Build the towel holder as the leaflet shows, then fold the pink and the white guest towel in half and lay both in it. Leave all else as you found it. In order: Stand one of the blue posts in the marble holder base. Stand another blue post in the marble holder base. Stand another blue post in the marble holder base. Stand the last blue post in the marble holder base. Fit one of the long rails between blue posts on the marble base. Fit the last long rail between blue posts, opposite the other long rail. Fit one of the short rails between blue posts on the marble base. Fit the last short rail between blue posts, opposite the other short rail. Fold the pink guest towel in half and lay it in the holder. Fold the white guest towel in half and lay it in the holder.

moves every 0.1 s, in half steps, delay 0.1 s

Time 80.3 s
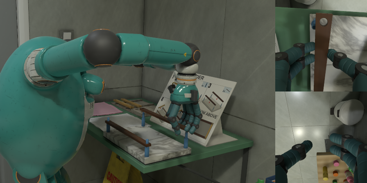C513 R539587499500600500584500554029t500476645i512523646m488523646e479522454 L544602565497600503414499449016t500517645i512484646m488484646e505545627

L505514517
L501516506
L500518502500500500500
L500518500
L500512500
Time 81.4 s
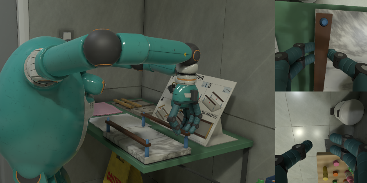C513 R539587499500600500584500554029t500476645i512523646m488523646e479521454 L544609568497600503414499449016t500517645i512484646m488484646e504550629

L500512500t500496499i500504499m500503499
Lt500501500i500499500m500499500
Lt500502500i500498500m500498500
Lt500503500i500497500m500497500
hold
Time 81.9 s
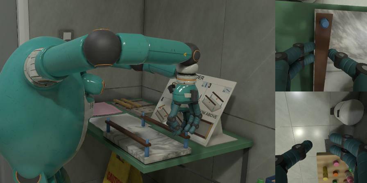C513 R539587499500600500584500554029t500476645i512523646m488523646e479522454 L544611568497600503414499449021t500520645i512482647m488482646e505550629

Li500498500m500498500
Li500497500m500498500
Lt500501500
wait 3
R503500496 L499494504t500501500m500499500
R520500479 L493472529
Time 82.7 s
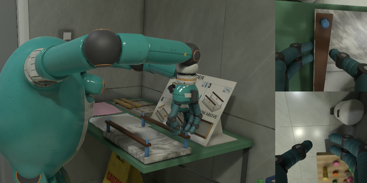C513 R539587499500600500584500554029t500476645i512523646m488523646e479522454 L544611568497600503414499449027t500522645i512478647m488479646e505549629

R540500456 L486450557498502500500
R557500441 L482450582498504500500
R562500433 L480462596498504500500
R555500440 L479468604500504500500e480480606
R542500454 L476468606500504500500e473476603
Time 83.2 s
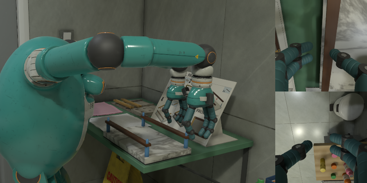C513 R552587485500600500584500554029t500476645i512523646m488523646e483525456 L540600587498600502413499451028t500523645i512478647m488478646e502544654

R522502475 L477466602498504500500
L479466604498504500500
R500500500 L479468604500504500500
L481466604500504500500
L485466603500504500500
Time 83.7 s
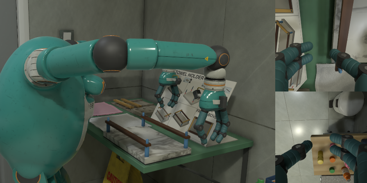C513 R556587481500600500584500554029t500476645i512523646m488523646e485525457 L535591615500600501411500454028t500523645i512478647m488478646e491539679

L487466603498504500500
L489468604498504500500
L491468604500504500500e442474553
L495466605500504500500e444472545
L496466607500504502500
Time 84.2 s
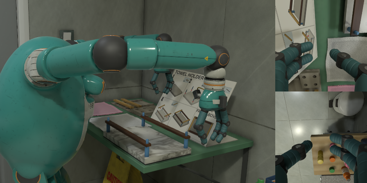C513 R556587481500600500584500554029t500476645i512523646m488523646e484525457 L532582644501600500409500458028t500523645i512478647m488478646e475533695

L498468607500504502500
L501468604500504500500
L505466604502504498500
L505468604502504500500
L507470605500506500500
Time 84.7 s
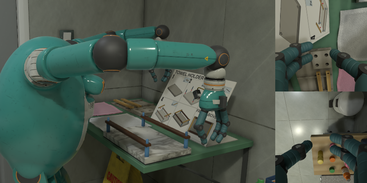C513 R556587481500600500584500554029t500476645i512523646m488523646e485525457 L532573672500600500408500461028t500523645i512478647m488478646e463529702

L506474607
L506488609502504500500
L507508605502506500500e493498503
L507540592
L506566576502502498500
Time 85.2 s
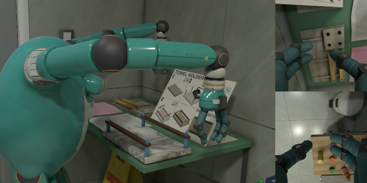C513 R556587481500600500584500554029t500476645i512523646m488523646e485525457 L534571701499600499406499465028t500523645i512478647m488478646e461529704

L502588551
L501596529
L500586512
L500562502
L500532498
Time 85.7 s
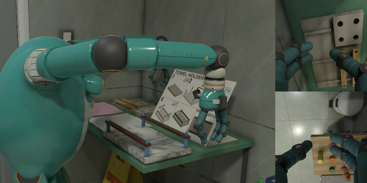C513 R556587481500600500584500554029t500476645i512523646m488523646e485525457 L535593711500600500406500466028t500523645i512478647m488478646e460537705

hold
L500500500
L500500500
B500500501
B501498511
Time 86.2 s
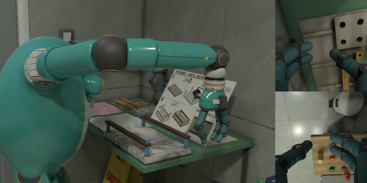C513 R556587481500600500584500554029t500476645i512523646m488523646e485525457 L534596711500600500406500466028t500523645i512478647m488478646e459537705

B503494528
B506491545
B507489556
B508488558
B507489553
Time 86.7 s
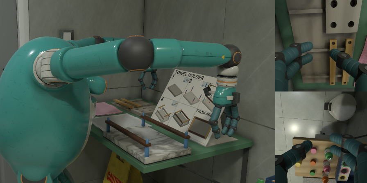C513 R572587500500600500574500567029t500476645i512523646m488523646e506525465 L514596723500600500413500451028t500523645i512478647m488478646e441537706

B505492539
B502496520
hold
hold
hold
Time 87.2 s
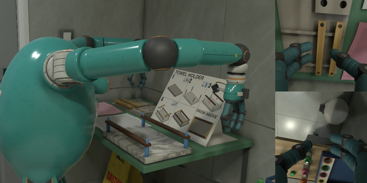C513 R579587509500600500569500572029t500476645i512523646m488523646e515525470 L504596728500600500417500445028t500523645i512478647m488478646e432537705

hold
L500518500
L500536500
L498552499
L500554500
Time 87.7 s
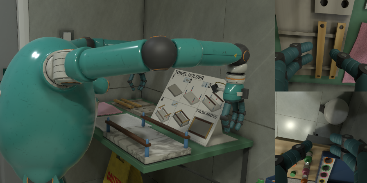C513 R579587509500600500569500572029t500476645i512523646m488523646e515525469 L504603728500600500417500445028t500523645i512478647m488478646e432540705

L500546500
L500534500
L499520502
hold
L500500500
